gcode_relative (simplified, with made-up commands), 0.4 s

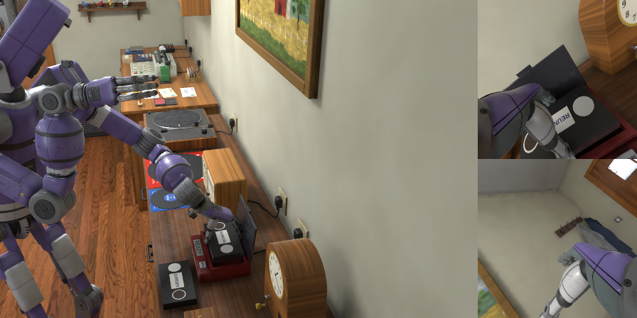R 512 68 698, 53 85 -1, 81 -50 29, 96, tips 15 -12 123, 21 106 124, 4 106 125, -13 107 122. L 559 315 91, 1 2 -100, -71 -71 -3, 96, tips 15 11 123, 21 -104 125, 4 -103 125, -13 -103 121. Camera 1255 -705 1024, -47 76 -46, 85 52 -1

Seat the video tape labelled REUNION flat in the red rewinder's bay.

T2 G91 G1 X0.1 Y0.0 Z-17.2 A-0.3 B-0.3 C0.0 S84.7
T2 M100 (thumb) -0.8 1.0 0.0
T2 M100 (index) 0.9 -1.7 0.1
T2 M100 (ring) 0.5 0.8 0.9
